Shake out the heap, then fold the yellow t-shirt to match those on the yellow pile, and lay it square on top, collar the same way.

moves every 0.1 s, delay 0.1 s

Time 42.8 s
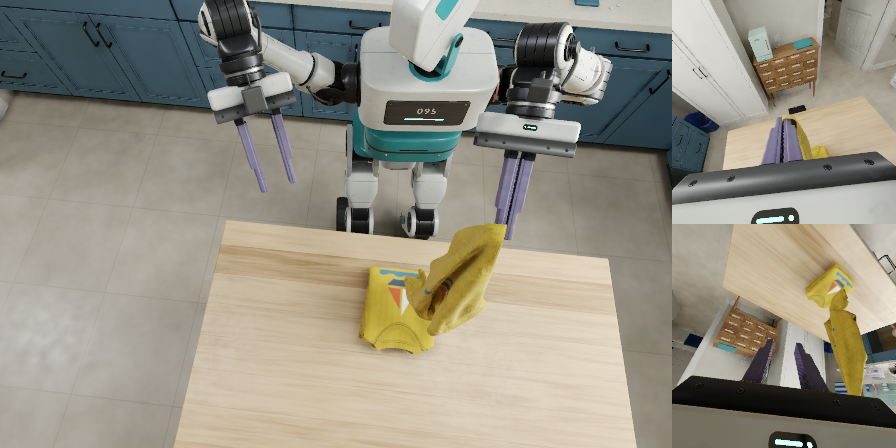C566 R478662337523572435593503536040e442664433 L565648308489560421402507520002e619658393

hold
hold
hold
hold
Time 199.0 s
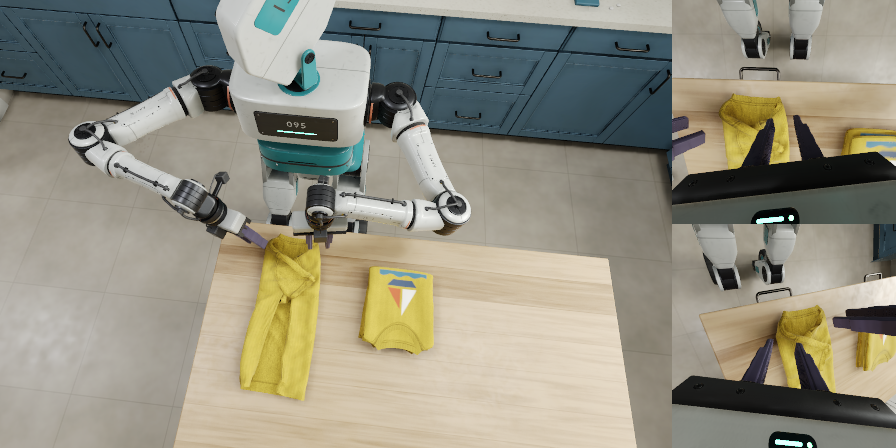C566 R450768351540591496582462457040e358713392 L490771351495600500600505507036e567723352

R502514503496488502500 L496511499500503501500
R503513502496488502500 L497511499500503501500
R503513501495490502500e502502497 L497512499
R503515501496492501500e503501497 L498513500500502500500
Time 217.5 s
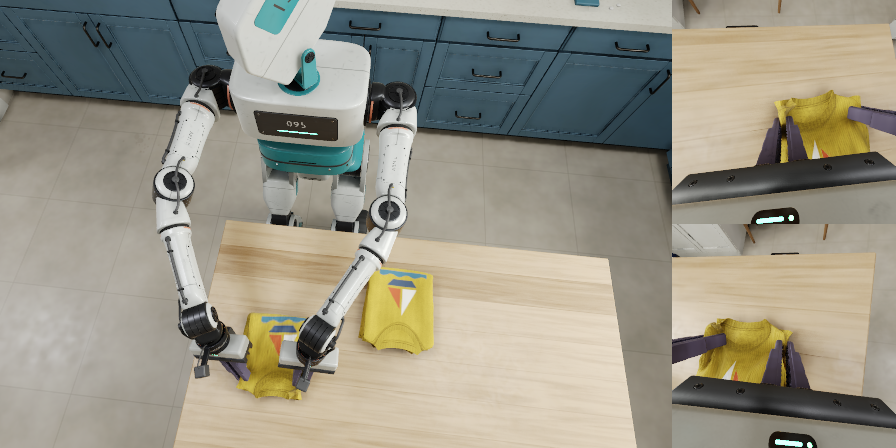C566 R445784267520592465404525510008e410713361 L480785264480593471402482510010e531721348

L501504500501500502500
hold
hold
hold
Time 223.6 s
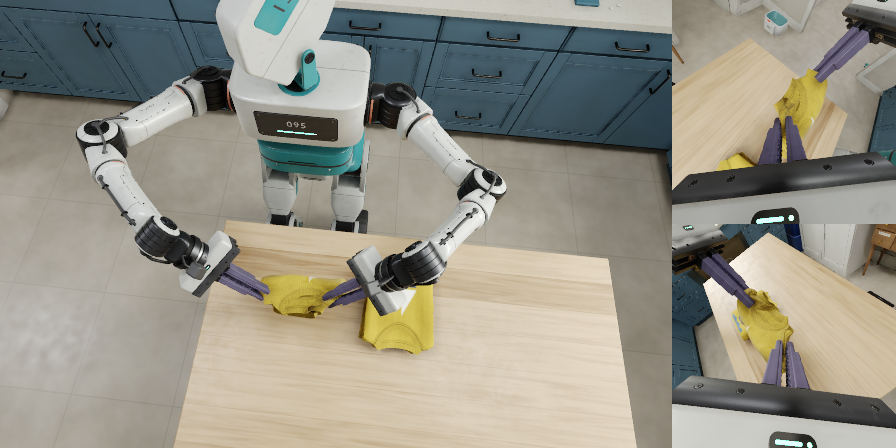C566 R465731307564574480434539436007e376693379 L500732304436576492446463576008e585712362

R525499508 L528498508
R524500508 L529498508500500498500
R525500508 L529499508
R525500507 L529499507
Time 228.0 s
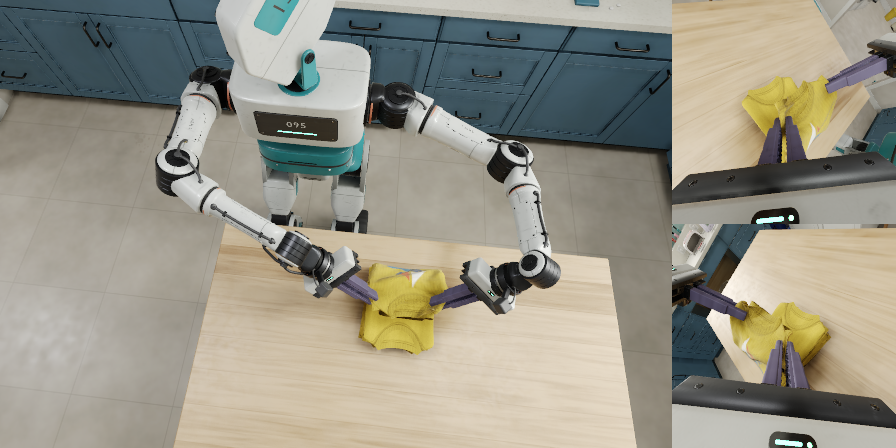C566 R525754309566572480426557464007e418697363 L561755306439578492429450550008e606719385

R497513488503506500500 L500512488504494501500
R498510491503504499500 L500511490503495500500
R498508493502503499500 L501508493502496500500
R499505496501502500500 L501505496
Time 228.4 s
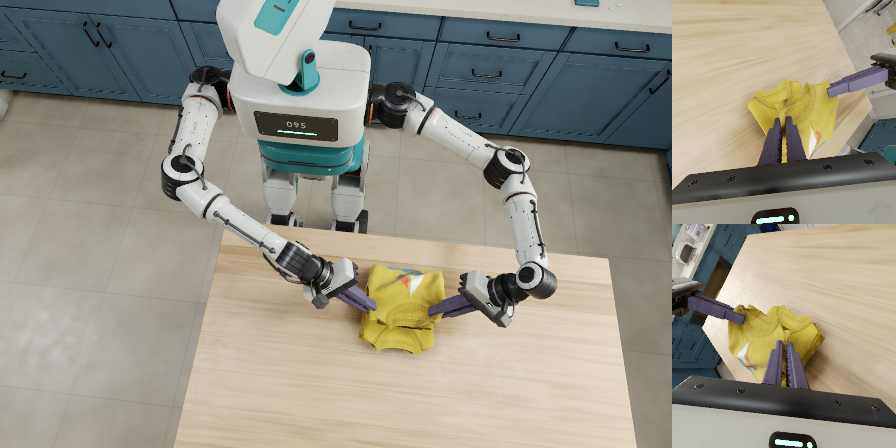C566 R524758305565572478425559471007e419700362 L561759302438578491427447543008e604721381

hold
hold
hold
R499501500
hold
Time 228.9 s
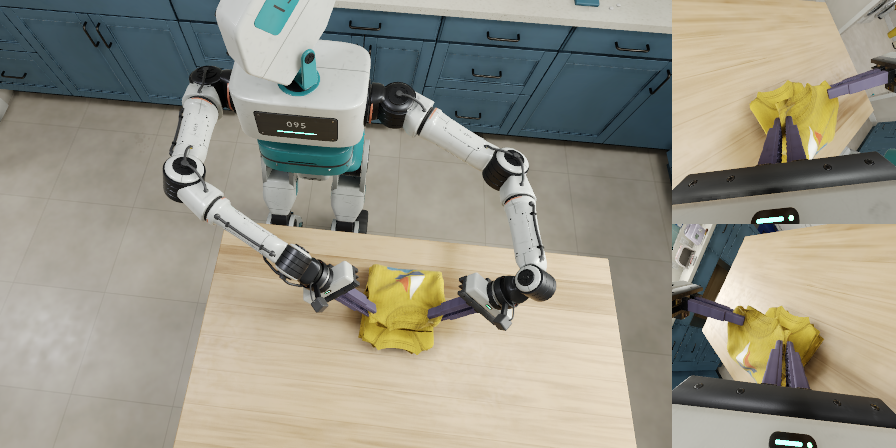C566 R524760304566572478425560473007e420701362 L561760301438578491426446541008e604721381

hold
R499502498501501500500 L501502497
R498503495501502500500 L500503494501498500500
R498505493502503500500 L499505492502497500500
R498505491502504500500 L499506491503497500500
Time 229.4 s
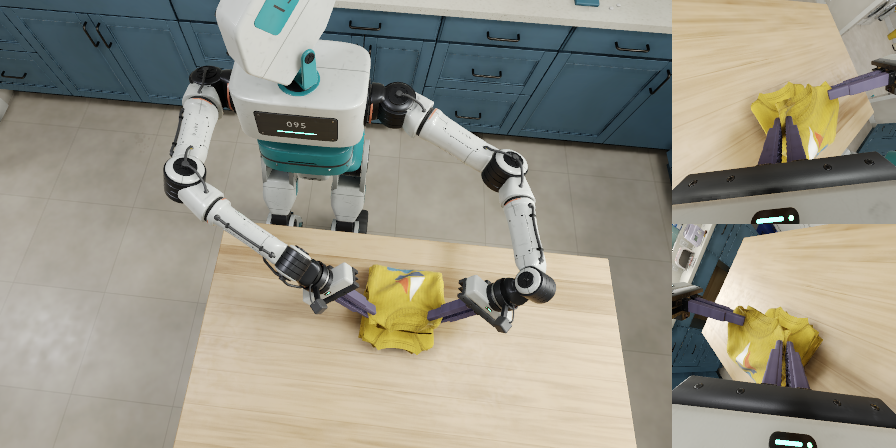C566 R524760302565572477425561475007e420702362 L561761299438578490426446540008e603721380

R498506491502504500500 L499506490503497501500
R497507491503505499500 L498506490503496501500
R497508491503505499500 L499506491503496501500
R498508491503505499500e505503500 L500507492504495501500
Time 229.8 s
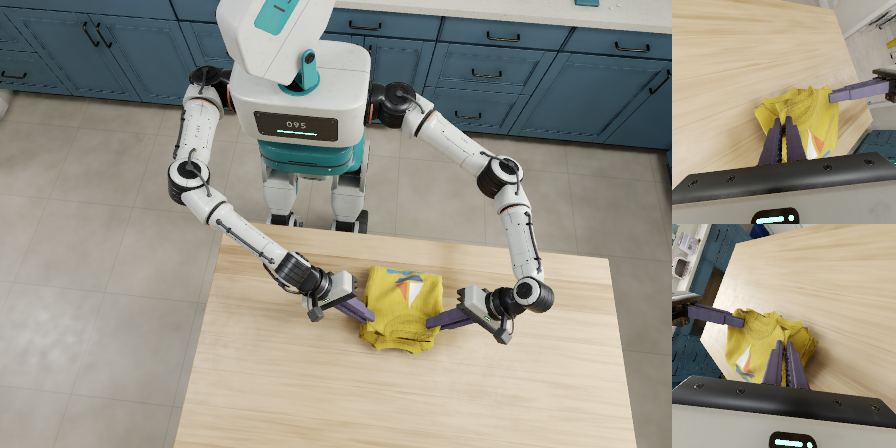C566 R523763299565572476424562482007e422704362 L560763295437577491425443533007e600722376

R498509493504505499500e505505499 L500508493504495501500
R498509494504505499500e504505499 L500509494504495501500
R498510497504504499500e503505499 L500509496503496501500
R498511499503503499500e499505500 L501510499503496501500
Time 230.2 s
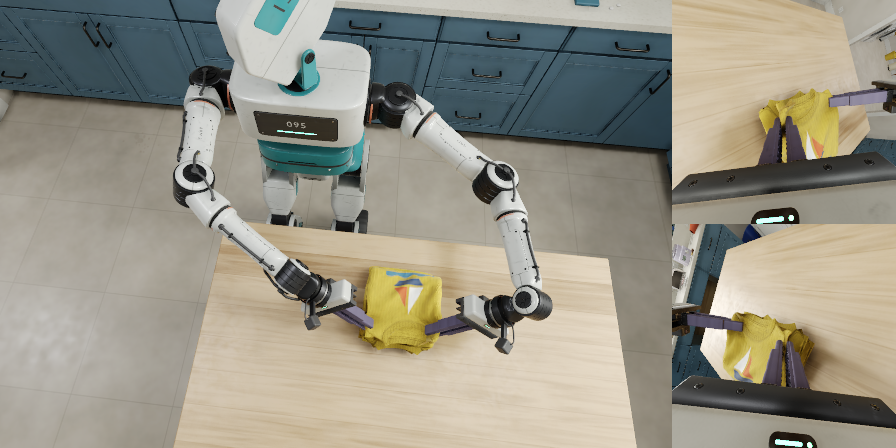C566 R523767296565572476424565491007e424706361 L559767292436576491424439524007e597723373

R499512501502503499500e499505499 L501511501503497501500
R499511501502503499500e498503500 L501511502502497501500
R499509501502502500500 L501508502502498501500
R499506501501502500500 L501505501
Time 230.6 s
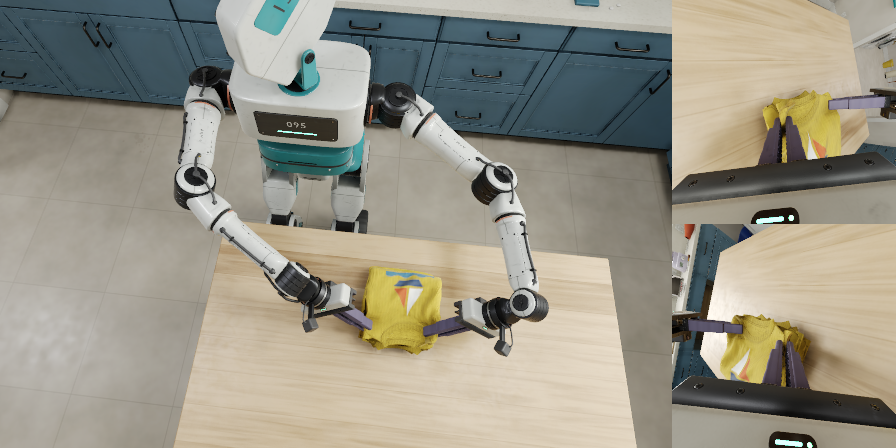C566 R523771296565572476425566496007e423708361 L560772292435575491425437519007e597725373

R499503501501501500500 L500503500501499500500
R499501500
hold
hold
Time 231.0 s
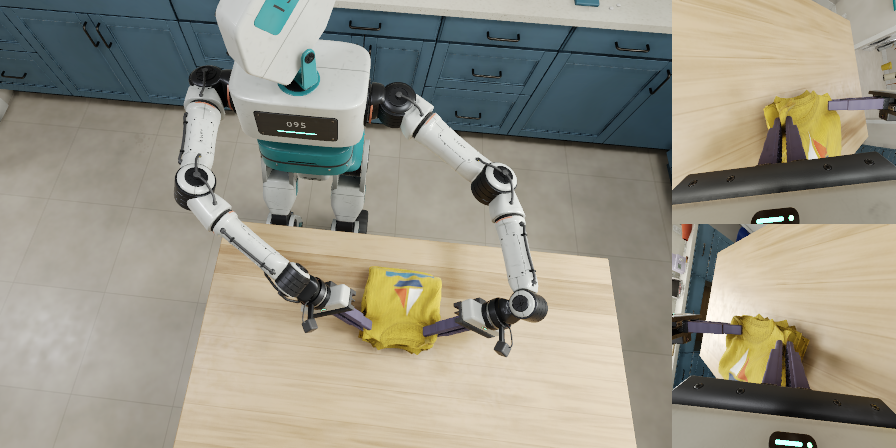C566 R523773296565572476425566498007e423709361 L560773293435575491425436517007e597726373

R500501500500500500511 L501500501499500500511
R501501500499500500527 L501500501499501501527
R499498501 L502498501
R495496501500500500535 L504496500500500500535
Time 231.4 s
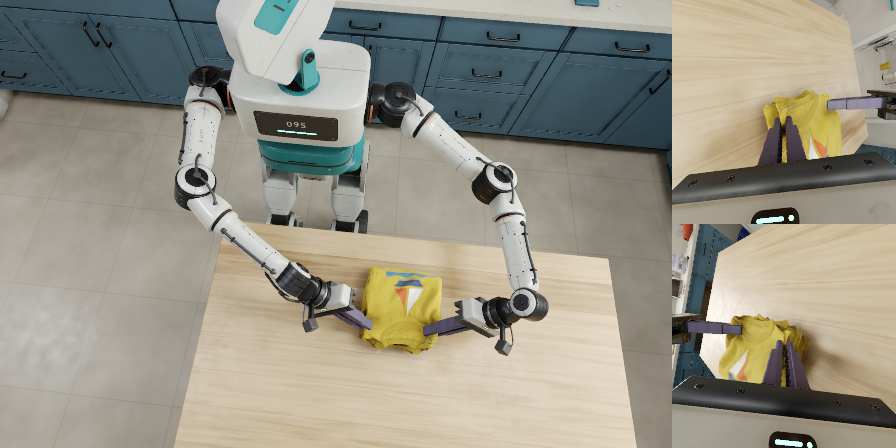C566 R523773296565572476425566497007e423709361 L560773293434574491425436518007e598726374

R491496501 L509496499
R488496501500500500537 L512496498500500500512
R484494502 L516495498
R480490502 L519491498500500499500
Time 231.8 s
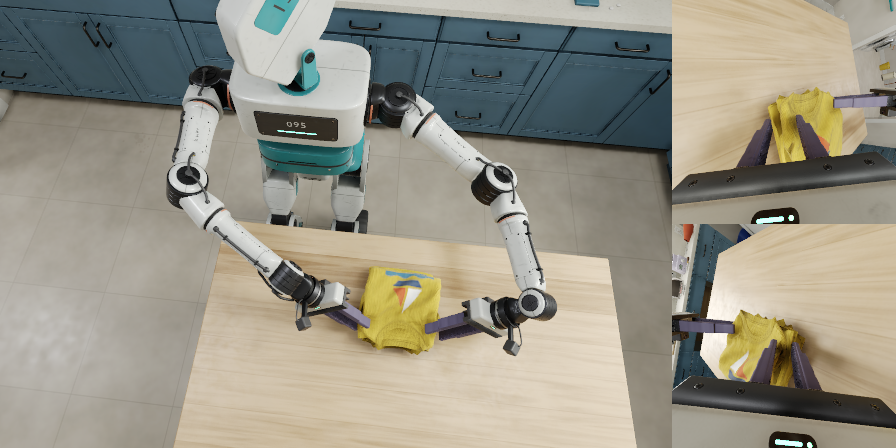C566 R518771297565572475425566497038e419708361 L564771292434574490425436518044e597725373

R479485503501500502500 L521485498500500497500
R479480503501500504500 L521480498500500494500
R481473502501499506500e494476506 L519474498499500491500
R485471502501499507500e499476507 L515471498498500489500
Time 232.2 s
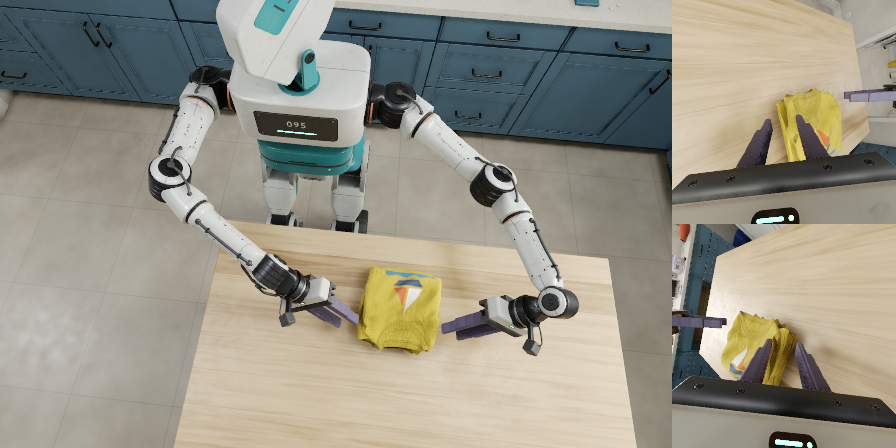C566 R509763298562575476423563498043e412702362 L574763292439578490422441518044e595721370

R490475502501500507500e505480505 L510475498499500489500
R494482501501500506500e508484504 L506482499499500491500
R498490500 L502490499499500495500
R500497500500500501500
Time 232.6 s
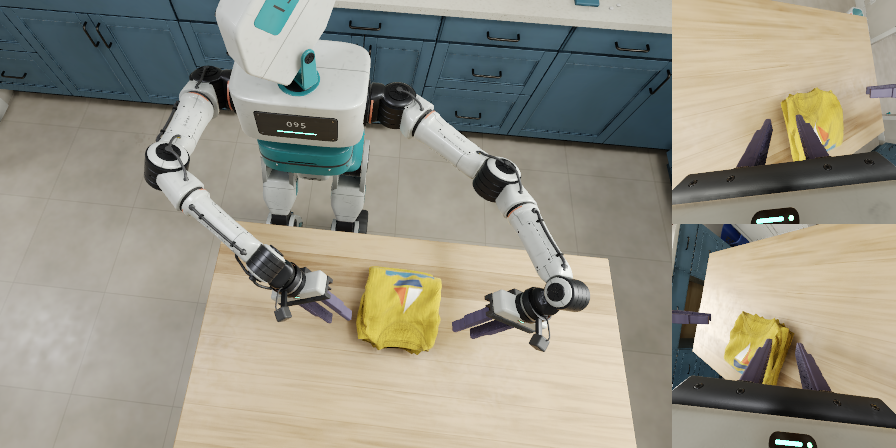C566 R505753298555580477417556498043e413693365 L577753291450586489414453519044e594713370

L500500500
hold
hold
R503500500498497501500 L498500504501500499500
R506501501497494502500 L496501509501500497500
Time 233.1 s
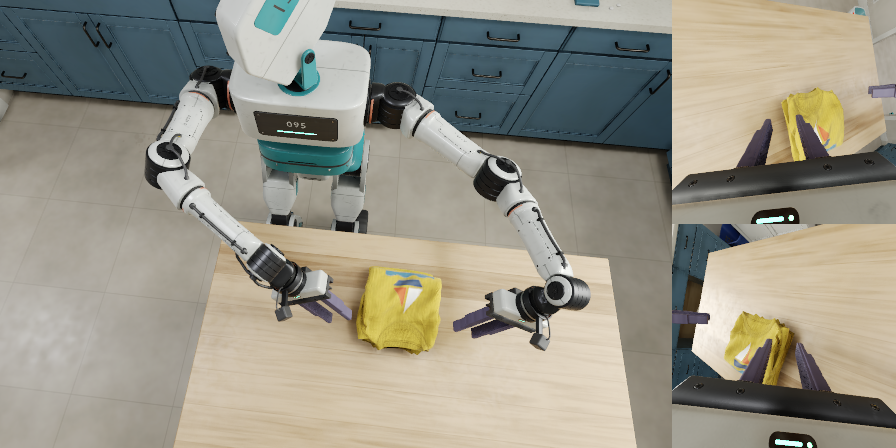C566 R505753298555581477417556497043e413692365 L578753291451586489414454519044e594713370

R509501502495490502500 L493501514502500495500
R512500503493487502500 L492501518502499494497e515499517
R513500503492485503500 L491501520502499494500
R513501503492485503497 L491501520502500494500
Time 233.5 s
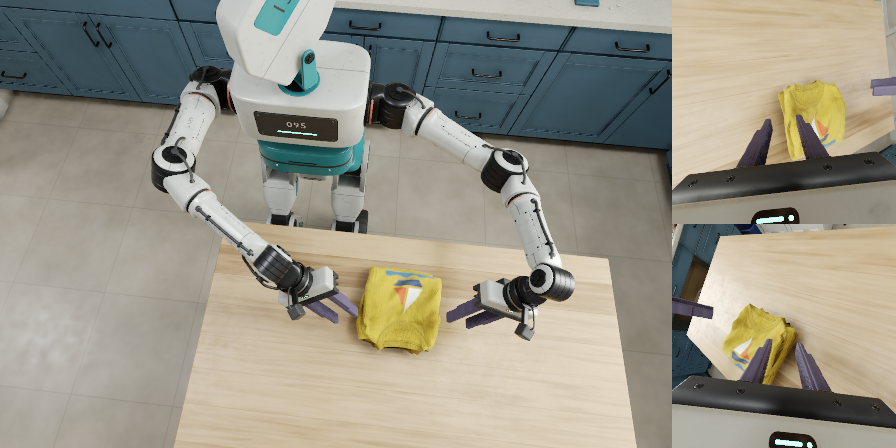C566 R509753299556580479417552479043e416694364 L574754298459591490410461517044e600713375

R512502502492485502500 L491502519503500494500
R511501501492486502500 L491502518503499494500
R511501502492486503500 L491502517503500494500
R511501503492485503500 L492502516502500494500
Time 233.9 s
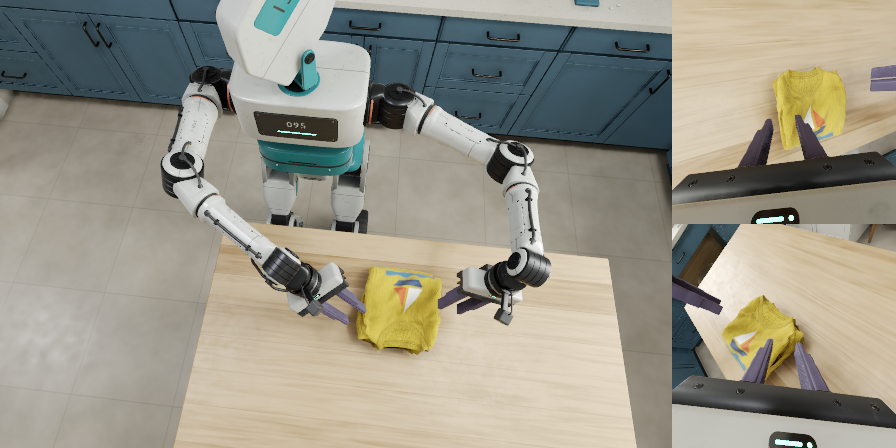C566 R515754300557580482423545454040e420698363 L570755306468594493406469515041e604713381

R509501501492485503500 L492502514502499494500
R509502502492486503500e510502500 L492502513502499494500
R509502502492486502500e509502500 L493503513502500494500
R509502502492485502500 L493503513502500495500
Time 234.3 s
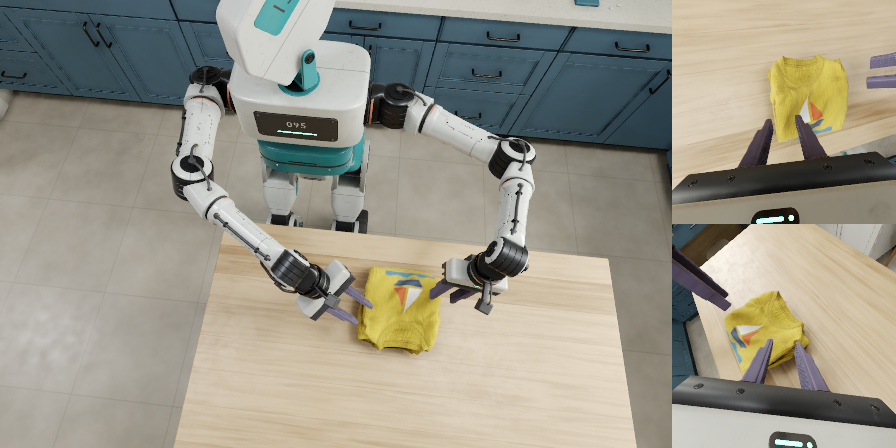C566 R519755301557581485434534433040e425700363 L567756312477597496403478514041e605713383

R509503502492485501500 L491504513502500495500
R510503502492486501500 L491505514502499495500
R509503501492486501500 L491506514502499495500
R509504502492485501500 L492506513501500496500
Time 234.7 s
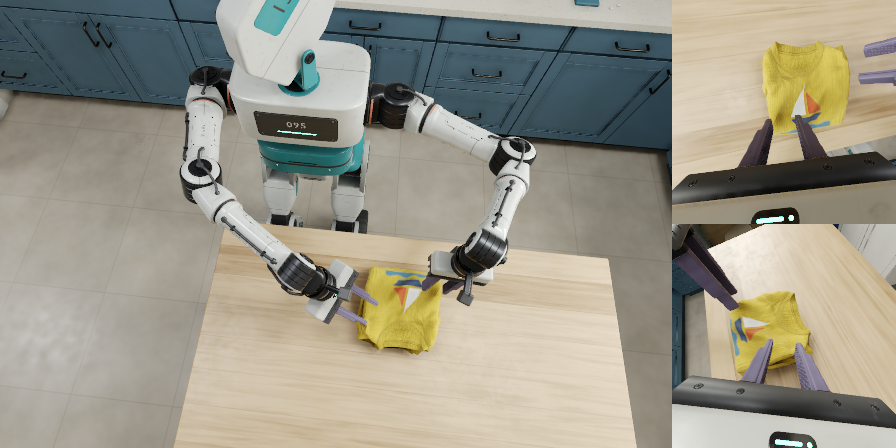C566 R523756302559580488451524416040e429703362 L563757318485599498402485512041e605713383

R507505502492485501500 L492506511501500496500
R506504501492486501500 L493506510501499496500
R505505501492486501500 L494506508501499495500
R505506501492486501500 L496507505501499495500
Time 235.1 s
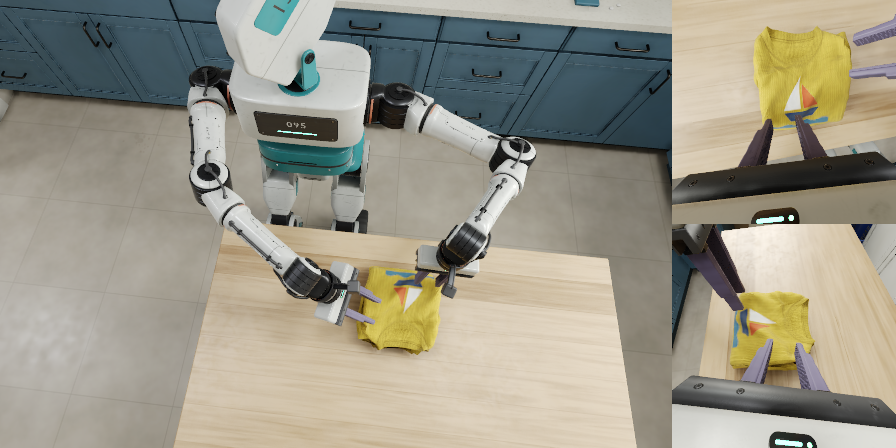C566 R526758303560580492471512405040e433707362 L560760323492600499401492511041e605713383

R503510501494489501500 L497511503501500497500
R502515500496494501500 L499515502501500499500
R501519499e501507499 L499517501
R500522500500499500500e501509499 L499518501
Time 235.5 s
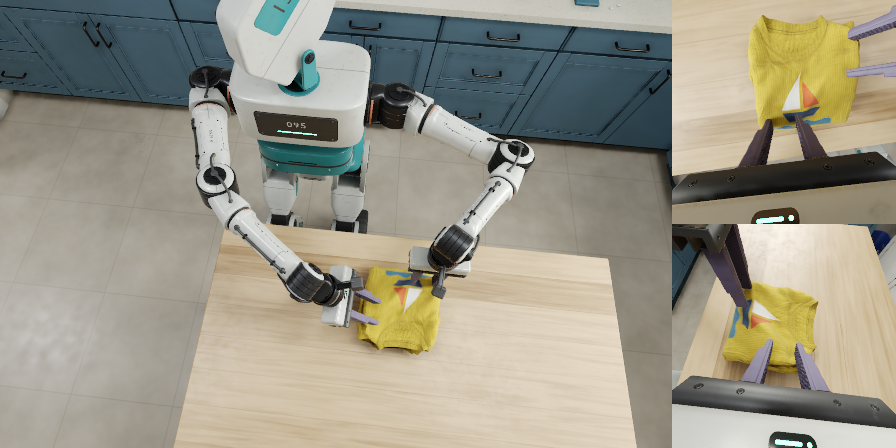C566 R527762303560580494484505401040e436711362 L559765324496600501401496510041e605714382

R500522500e500510500 L500519500
R500521500 L500520500500500500497
R500518500 L500516500500500500496
R500513500 L500511500500500500509
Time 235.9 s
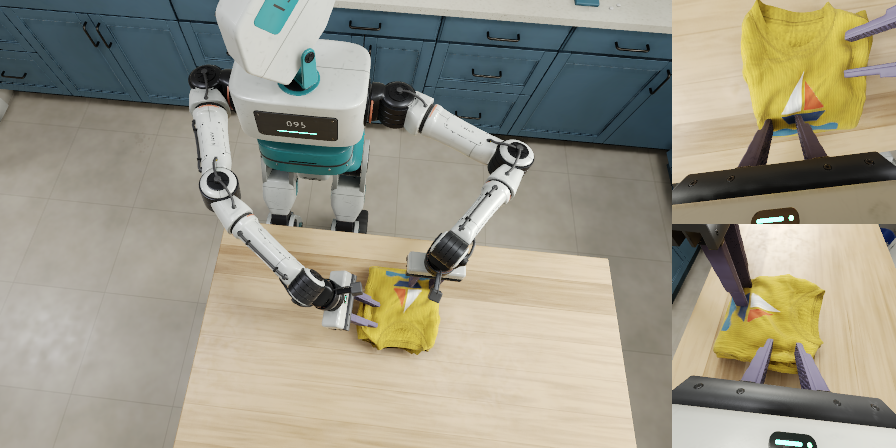C566 R527772303560580495485505401041e436715362 L558774324496600501401496510041e605716383

R500509500500500500497 L500508501
R500508500500500501509
hold
hold
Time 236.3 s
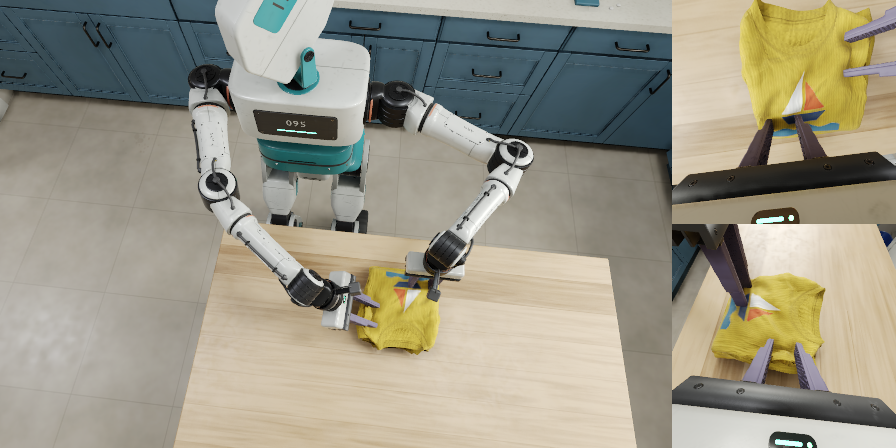C566 R527773303561579494485504401038e435716362 L558774324497600500401497510041e606717384

R499508499
hold
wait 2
R500503499 L501502500
R500497499 L501496500
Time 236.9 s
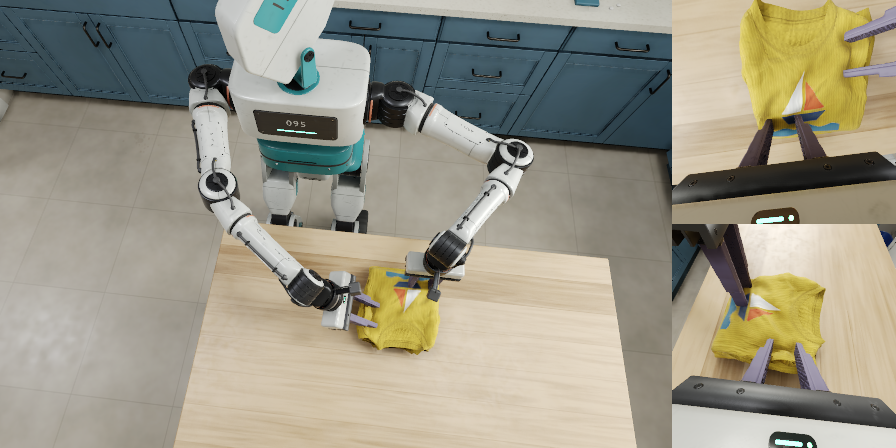C566 R527773303561579494485504401040e435716362 L558774324497600499401497510041e606717384

R500489499501501502500 L501488499
R499481499 L500480498501500500500
R497477501 L499477496501500500500
R494477502 L499478493
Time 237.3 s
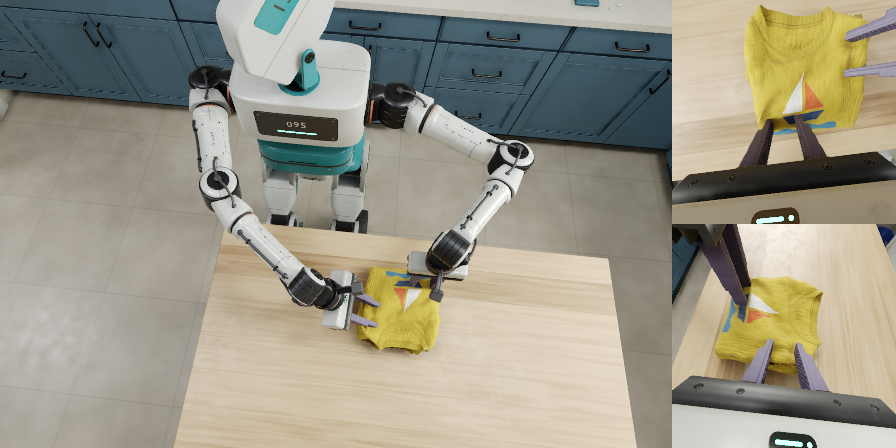C566 R527769303559580494484505401040e436714362 L559769324497600501401496510040e605716382

R490479503 L500479490e493491491
R488481504500500499500 L500482488e493490492
R490486504e485489499 L500486489
R493490502 L499490491
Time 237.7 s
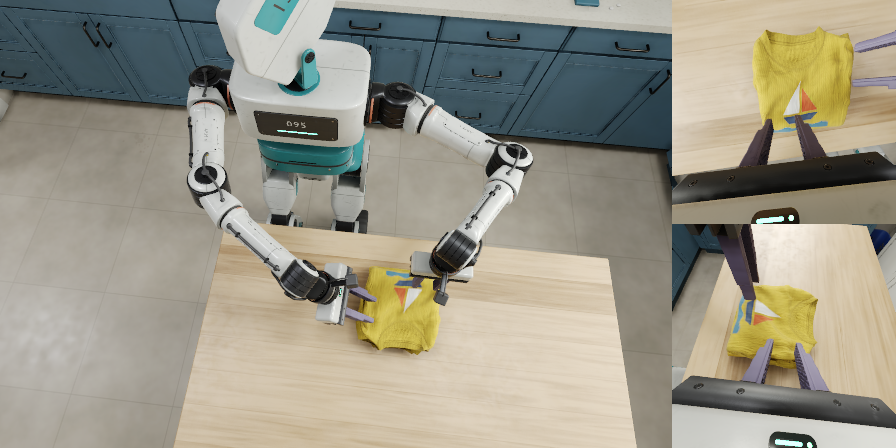C566 R523759304560580494484504401040e430709362 L558760320496600502401496510040e602712379

R496495501 L500495495
hold
hold
hold
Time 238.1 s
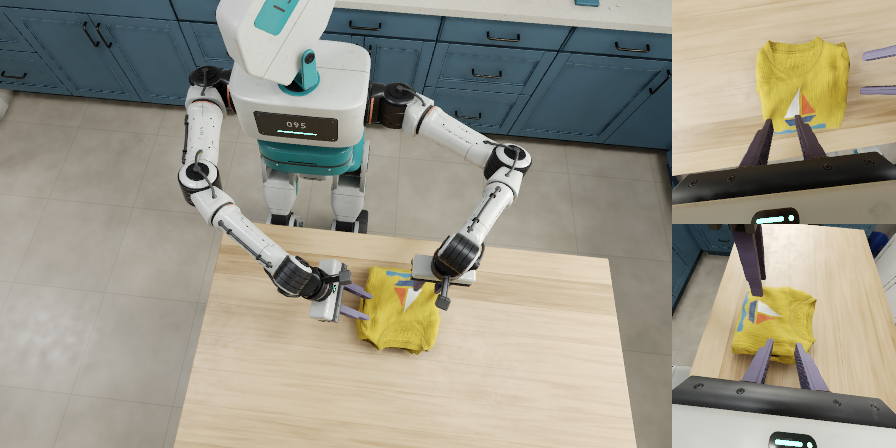C566 R521756305560580494484505401040e428706362 L558758318496600502401496510040e600711377

hold
R502501505 L500501497
R505501510 L499502493
R508502515 L498503489
R510503520 L498503486
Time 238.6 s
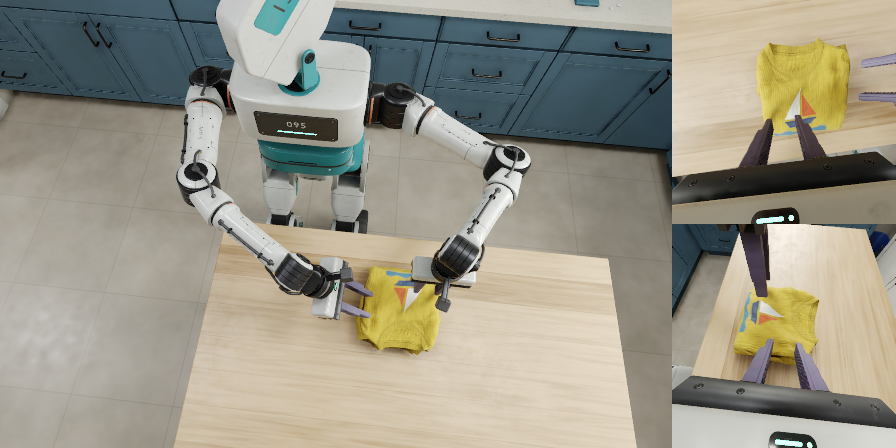C566 R522757307560580494484505401040e427706362 L558758316496600502401496510040e600711376

R511503522 L498504485
R511504522 L498505485499500500500
R511506521500499500500e496494502 L498507485
R509509519 L498510487
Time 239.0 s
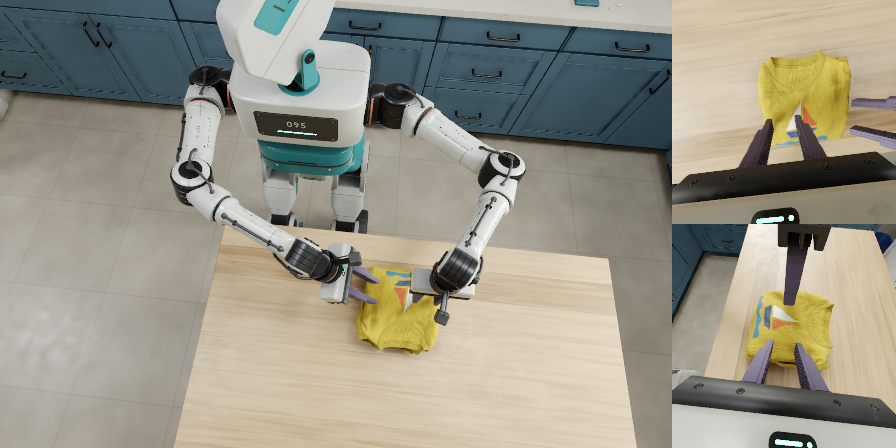C566 R527758316560580494484505401040e424704362 L557760310496600502401496510040e596711372

R507515513 L499515491
R504521507 L500520495499500500500
R502524504 L500524498
R500524501 L500524499
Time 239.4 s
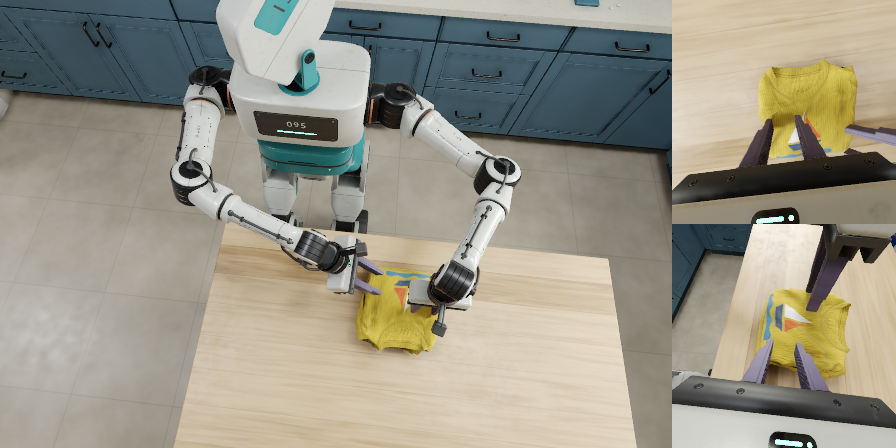C566 R530765322560580494485504401040e424705362 L557766306496600501401496510040e594713370

R500519500 L500519500
R500513500e500504500 L500514500
R500507501 L500508500
R500504500
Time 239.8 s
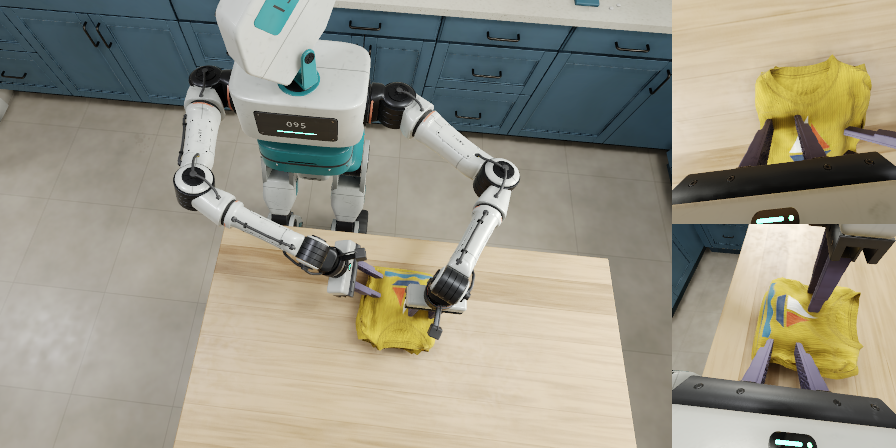C566 R530772323560580494485504401040e424709361 L557773305496600500401496510040e595716370

hold
hold
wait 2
R500499500 L501500501
R500494500 L501495500
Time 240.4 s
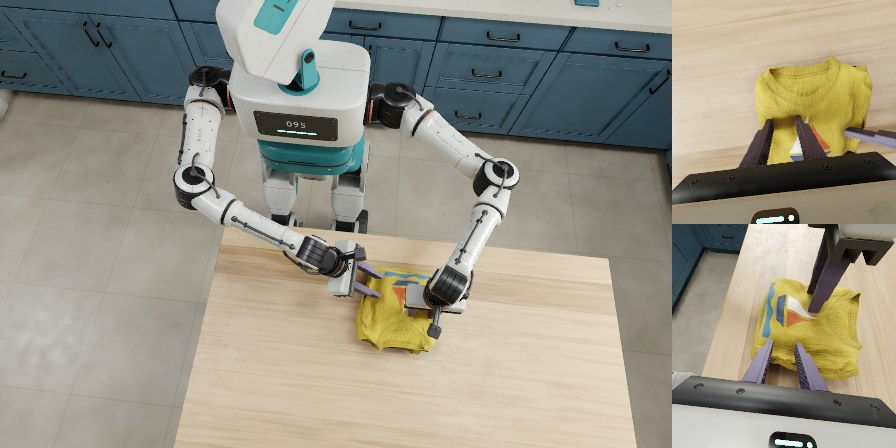C566 R530772323560579494484504401040e424709361 L557774305497600500401497510040e595716370

R500486500 L501488500
R500480498 L500482499
R498482493 L499482495
R498489487500500499500 L498487490
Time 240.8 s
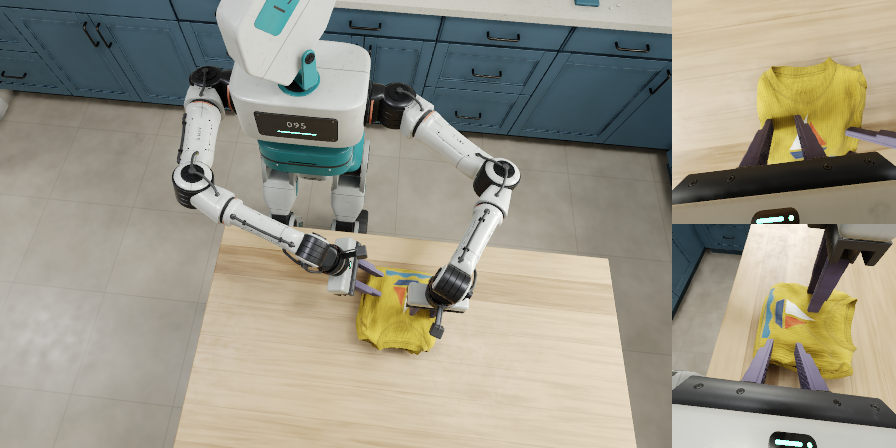C566 R530767322560580494485504401040e424706361 L557769305497600500401497510040e595715370

R498495482500500498500 L497493486
R497498479500500498500 L497497484
R497499478499500498500e508507499 L497499483
R497500478e510506500 L497499483
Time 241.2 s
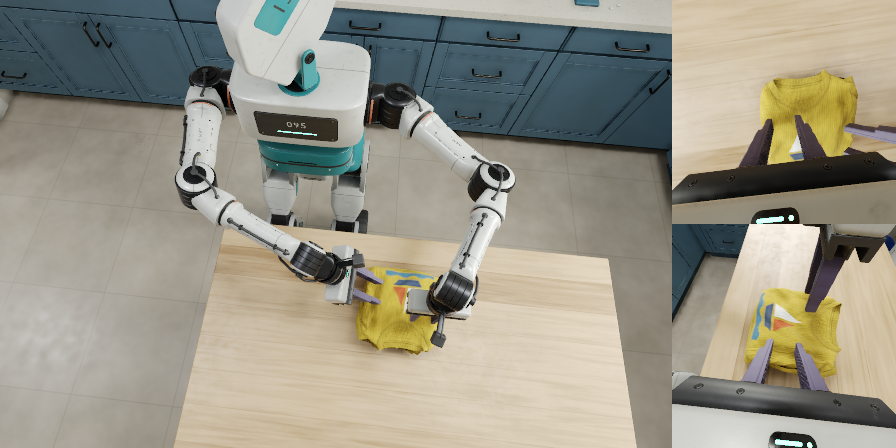C566 R529764315561579494485505401040e426708361 L556765300496600501401496510040e590713366

R497500477499500499500e514507500 L497499483
R497500477500500498500e516507501 L497499483
R498500478500500498500 L496499483500500500500
R498501479499501498500 L496501484
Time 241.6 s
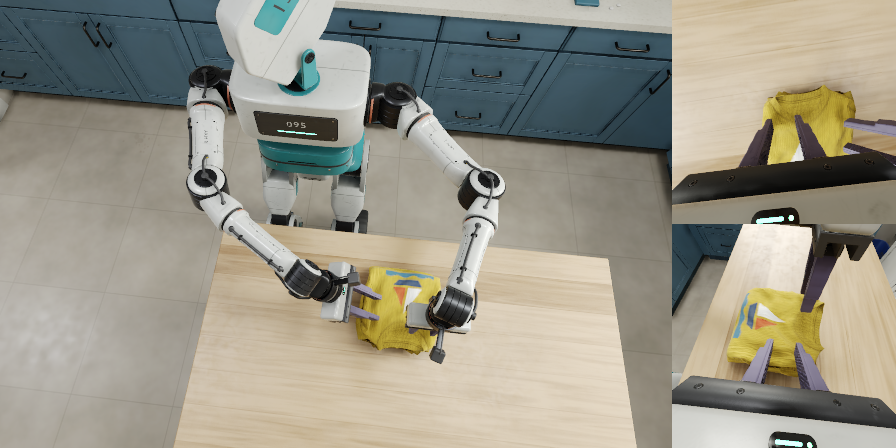C566 R528764305563577494485505401040e431711362 L555765292496600501401496510040e583712361

R498508485 L497508488
R498516492 L499517493e495503496
R500519497500500500500 L500521497
R500520498 L500521499
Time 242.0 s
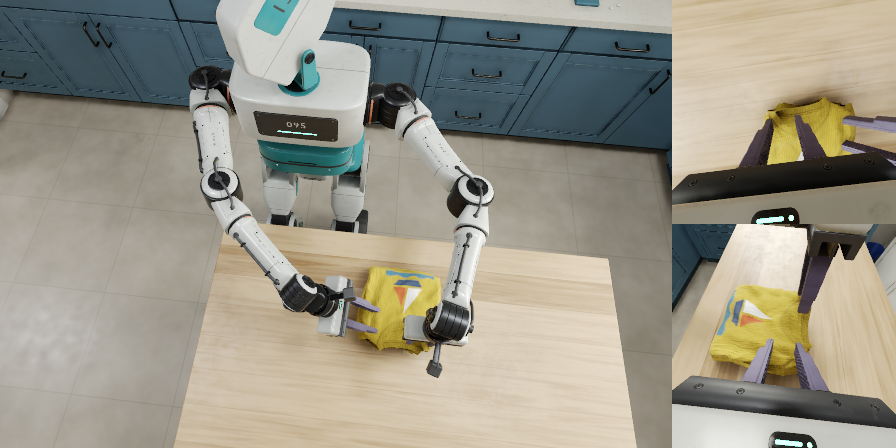C566 R527767299565576494485505401040e437716362 L554768287496600501401496510040e577712357

R500516499 L500518500
R500511500 L500513500
R500507500 L500507500
hold
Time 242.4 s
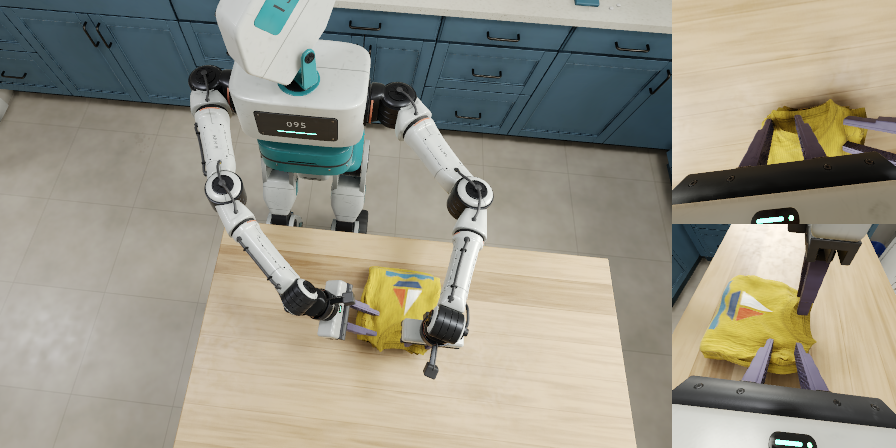C566 R527773298565575493485504401040e438719363 L553775287496600501401496510041e578715357

hold
hold
R500500500501500501503 L500499500
R500493500501500501505 L500491500501500500504
R500482500 L500480499
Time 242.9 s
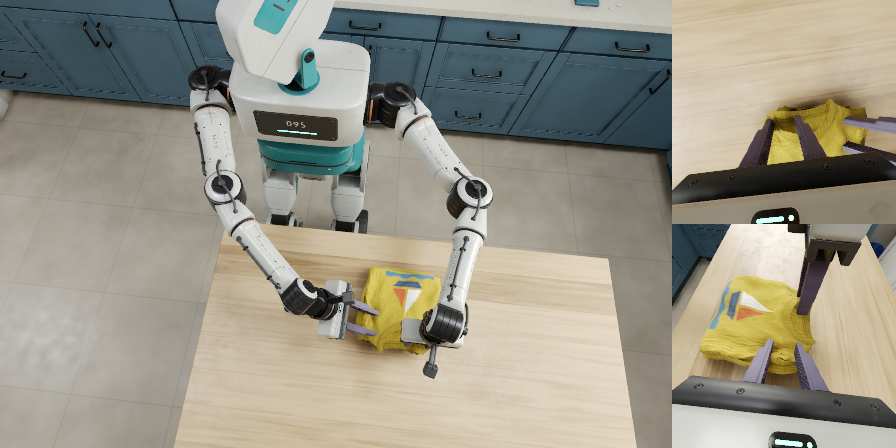C566 R527773298565575493485504401040e438719363 L554775287497600501401497510041e578715357

R499472501501500501512 L501470500500500501512
R495472503503503503500 L504469503500500502500
R492476505505507505507 L508474506500500503507
R486479508506508506500 L514477510500499504500
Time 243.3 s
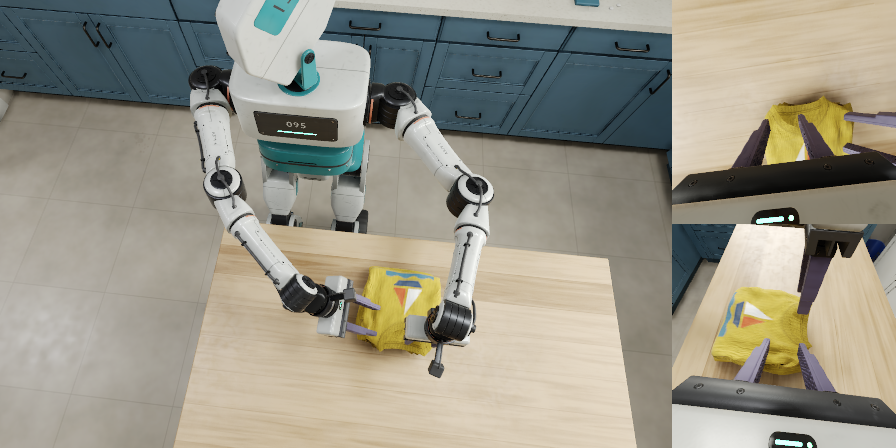C566 R526763299563577494483507402052e439713363 L554764287495600501401495510053e577711357

R482480510506508506505e482476500 L518479513501500504505
R479481512506507506500e481475501 L519480515501500503500
R479483513506507505507 L520481515501500503507
R479484514507507505500 L521483516501500503500
